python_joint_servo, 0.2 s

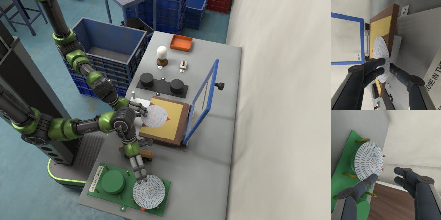R joints -6 -1 112 -22 -102 62, 517 -333 937, 41 -79 -46, 23 -40 89, 36, tips 0 -27 145, 12 26 146, -12 26 146. L joints -46 -9 111 -16 -83 41, 473 -20 882, 90 -6 -44, -44 3 -90, 3, tips 0 11 146, 12 -9 146, -12 -9 146. Torso joints 650. Base. Camera 611 -550 1761, -3 54 -84, 99 10 3
right.servo_j([-0.103, -0.022, 1.955, -0.385, -1.776, 1.075])
right.gripper.move(0.036)
right.move_thumb(0.000, -0.027, 0.145)
right.move_index(0.012, 0.026, 0.146)
right.move_middle(-0.012, 0.026, 0.146)
left.servo_j([-0.799, -0.165, 1.929, -0.274, -1.447, 0.719])
left.gripper.move(0.003)
left.move_thumb(0.000, 0.011, 0.146)
left.move_index(0.012, -0.009, 0.146)
left.move_middle(-0.012, -0.009, 0.146)
torso.move(0.650)
base.move(0.000, 0.000, 0.000)

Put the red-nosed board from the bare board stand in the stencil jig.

right.servo_j([-0.135, -0.052, 1.990, -0.434, -1.815, 0.945])
right.gripper.move(0.037)
right.move_thumb(0.000, -0.028, 0.145)
right.move_index(0.012, 0.027, 0.146)
right.move_middle(-0.012, 0.025, 0.146)
left.servo_j([-0.807, -0.175, 1.944, -0.272, -1.457, 0.726])
left.gripper.move(0.020)
left.move_thumb(0.000, 0.023, 0.145)
left.move_index(0.012, -0.022, 0.146)
left.move_middle(-0.012, -0.022, 0.146)
